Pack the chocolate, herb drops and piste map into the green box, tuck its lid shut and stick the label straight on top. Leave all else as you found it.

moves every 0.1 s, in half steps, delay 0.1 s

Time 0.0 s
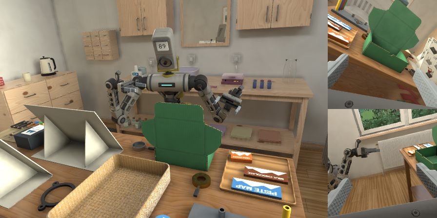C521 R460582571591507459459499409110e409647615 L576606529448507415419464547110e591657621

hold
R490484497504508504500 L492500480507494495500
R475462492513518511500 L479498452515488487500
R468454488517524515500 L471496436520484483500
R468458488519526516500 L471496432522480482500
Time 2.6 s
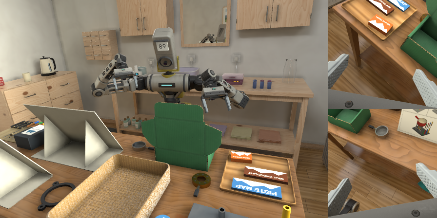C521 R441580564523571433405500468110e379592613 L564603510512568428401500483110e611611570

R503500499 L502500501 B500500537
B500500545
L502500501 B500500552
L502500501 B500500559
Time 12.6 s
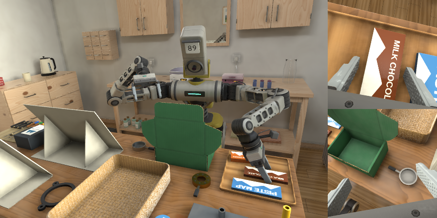C521 R476580507517571432403500475110e419593562 L592637424545587481460500408075e622582482

L501500498
L499500497
hold
hold
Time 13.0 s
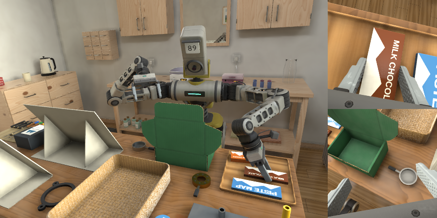C521 R476580507517571432403500475110e419593562 L592637424545587481460500408054e622582481

L500500500500500500492
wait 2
L498458504
L493418510
L478410529
L465426547500498500500e494444513
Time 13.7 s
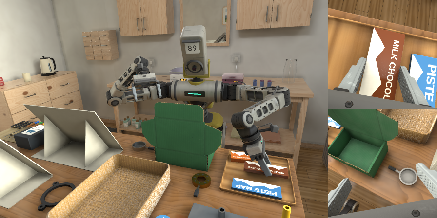C521 R476580507517571432403500475110e419593562 L591626426544588481460500408054e622576482

L453438557e484430514
L444448563e474428516
L432464560e460434513
L424474554e447450507
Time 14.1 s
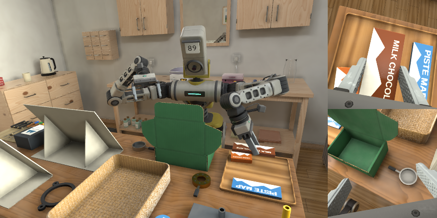C521 R476580507517571432403500475110e419592562 L580613439545587481461500408054e616561486

L416486547e433458504
L410496542e425472503
L408498537e424486500
L408500537e419486504
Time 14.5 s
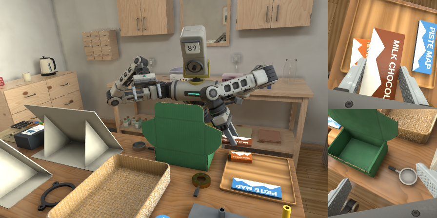C521 R476580507517571432403500476110e419593562 L561611449545587481461500408054e600555486

L408500537e416482512
L408500537e418490512
L410500537
L410500537e415500522
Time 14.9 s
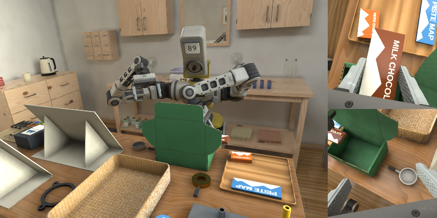C521 R476580507517571432403500475110e419592562 L540611457545587481461500408054e582553488

L408500537e411498531
L413500535e418506530
L449500521
L483500507
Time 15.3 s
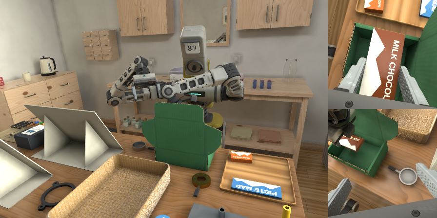C521 R476580507517571432403500476110e419593562 L521611464545587481461500408054e565554494

hold
hold
L503536499
L503572499500498500500
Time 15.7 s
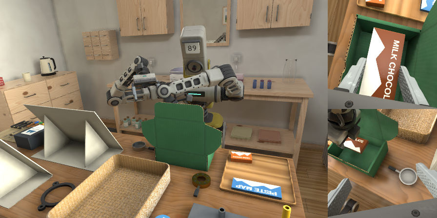C521 R476580507517571432403500475110e419593562 L520612465545588481461500408054e565555493

L501586498
L500580500
L500566500
L500550500
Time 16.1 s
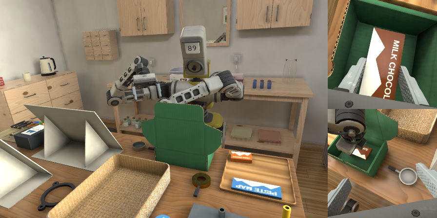C521 R476580507517571432403500475110e419593562 L521630465545587482462500407054e564563490

L500536500
L500526500
L499514502
L500504500500500500513
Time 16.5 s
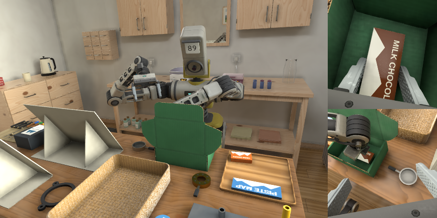C521 R476580507517571432403500475110e419593562 L521637465545587482462500407054e563566489

L500500500
hold
hold
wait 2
L499456502
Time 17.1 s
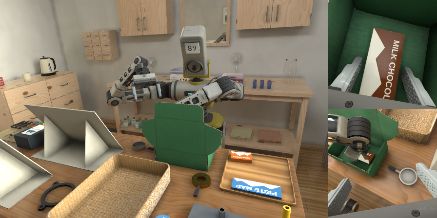C521 R476580507517571432403500475110e419593562 L521638465545587482462500407067e563566489

L499414502
L504398502
L513406497
L539426484500500500500
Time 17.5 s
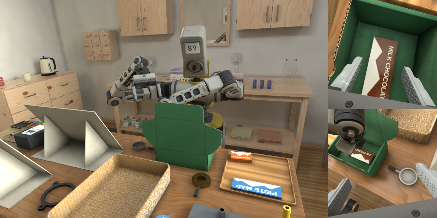C521 R476580507517571432403500475110e419593562 L521620465545587482462500407067e566556492

L567452473
L585476464501500503500
L590490463
L593494462
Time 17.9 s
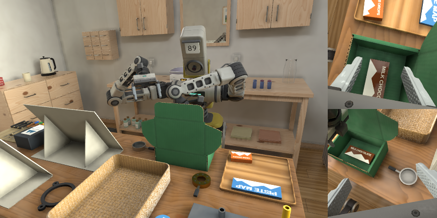C521 R476580507517571432403500475110e419593562 L537611459543588482462500408067e583551490

L593496462502500501500
L591496461
L589496457501500503500
L584496448
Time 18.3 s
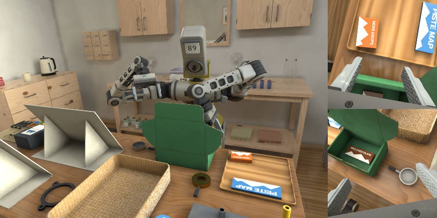C521 R476580507517571432403500475110e419593562 L557610450542589482462500408067e601550488

L574496437501500503500e545508500
L558498424501500503500
L541498413501500503500
L525500405503500504500
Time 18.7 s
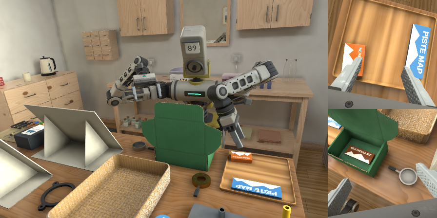C521 R476580507517571431403500475110e419593562 L572609435540590483462500408067e607554487

L513500403502500505500
L506500416
L502500429499502502500
L500500437499502502500
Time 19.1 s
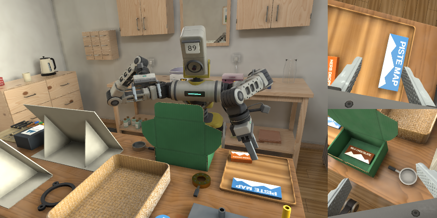C521 R476580507517571432403500476110e419592562 L576609416537592485462501408067e595562482

L498500459499500502500
hold
hold
hold
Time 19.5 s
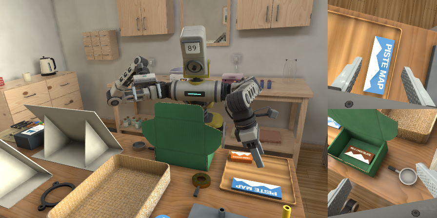C521 R476580507517571432403500475110e419592562 L576609409536592485462500408067e589566481

L509536496494500504500
L517570493488500505500
L521584493488500505500
L514580494491502504500e548528493
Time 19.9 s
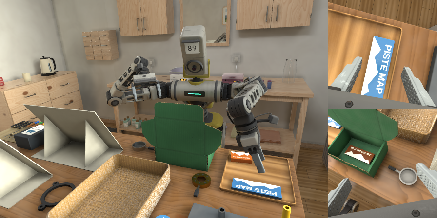C521 R476580507517571432403500475110e419593562 L578619408534592480462494408067e599568480

L508574497
L504562497497500501500
L500544500
L499530502
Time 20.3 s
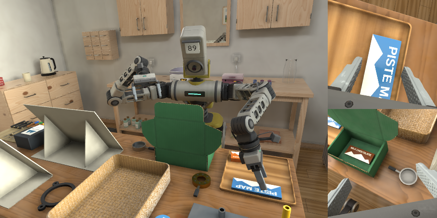C521 R476580507517571432403500475110e419593562 L580634407533591477461490408067e603574479

L500516500
hold
L503502504
L504502506502500501500
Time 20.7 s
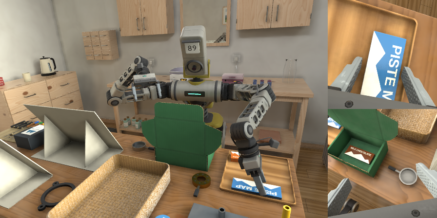C521 R476580507517571432403500475110e419593562 L580637407533591476461490408067e603574478

L504506504511500496500
L502508501517500493500
L498506499512500495500
hold
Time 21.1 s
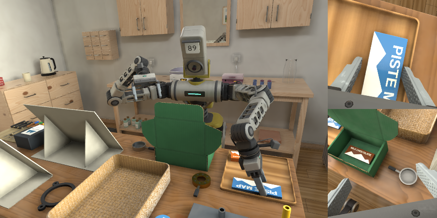C521 R476580507517571432403500475110e419593562 L580638408536592484461499408067e598577478

hold
hold
L498502499500500500483
hold
hold
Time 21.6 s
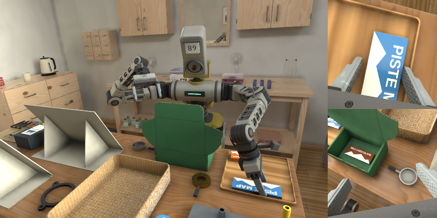C521 R476580507517571431403500475110e419593562 L580638408536592485461500408057e598577477

hold
L500500500
L500500500500500500492
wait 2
L499458506
L499416515
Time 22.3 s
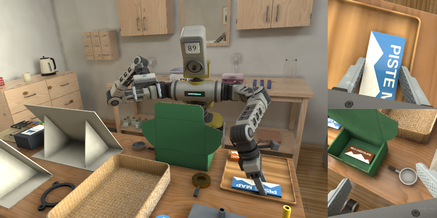C521 R476580507517571432403500475110e419593562 L580637408536592485461500408057e598575478

L500414545
L500438576
L499452591
L495458594
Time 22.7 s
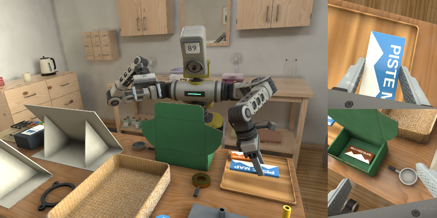C521 R476580507517571432403500475110e419593562 L580620420536592484461499408057e610563483

L486462596
L469466592e520464523
L445476578e487470513
L422488562e457478501
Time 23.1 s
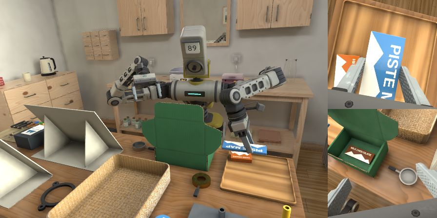C521 R476580507517571432403500475110e419593562 L575612440536592484461499408057e615555488

L408496550
L404500544
L403502541
L402502538
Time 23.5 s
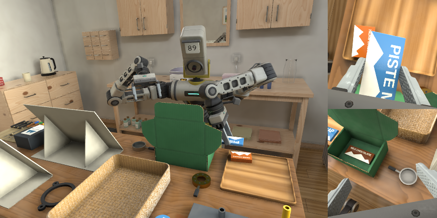C521 R476580507517571432403500475110e419592562 L555611451536592485462500408057e599553487

L402500538
L402500538
L404500539
L412500537
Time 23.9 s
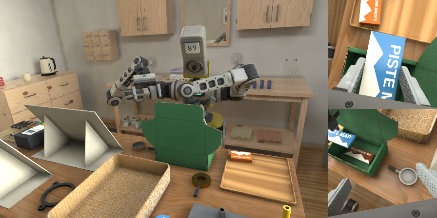C521 R476580507517571432403500476110e419592562 L533611459537592485462500408057e580554488

L444500523
hold
hold
L503500499
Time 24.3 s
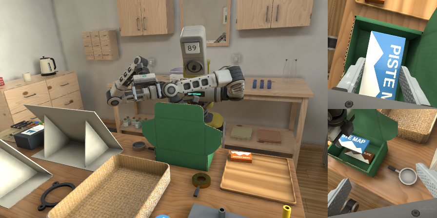C521 R476580507517571432403500475110e419592562 L523611463536592485462500408057e573555489

hold
hold
L501544498
L501586498
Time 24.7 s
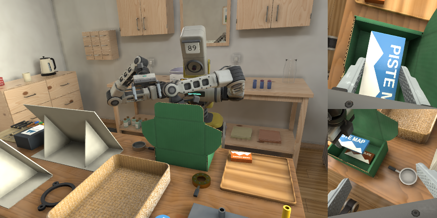C521 R476580507517571431403500475110e419592562 L524615463536592485462500408057e574556489

L500594500
L499578502
L499558502
L500538500
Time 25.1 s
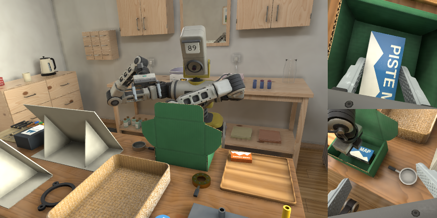C521 R476580507517571432403500475110e419592562 L524633463536592485462500408057e572564485

L500518500
L500506500500500500513
hold
hold
